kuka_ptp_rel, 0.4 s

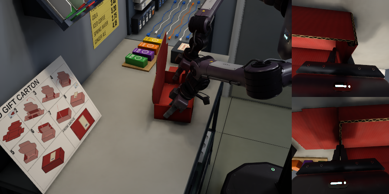R joints 89 54 -111 110 -58 -32 154, 512 -242 41, 43 -9 -90, 22 98 0, 2. L joints 85 20 -109 89 -47 -29 138, 578 4 34, 51 -15 -85, 26 97 -1, 26. Torso joints 765. Base. Camera 727 1039 891, -5 -80 -60, -100 6 -1

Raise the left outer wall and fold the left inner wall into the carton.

R: PTP_REL {A1 0.00, A2 0.03, A3 -0.01, A4 -0.01, A5 0.03, A6 0.02, A7 -0.05}
R: GRIP(0.4)
L: PTP_REL {A1 0.11, A2 0.20, A3 -0.07, A4 0.20, A5 0.07, A6 0.16, A7 -0.41}
L: GRIP(13.8)
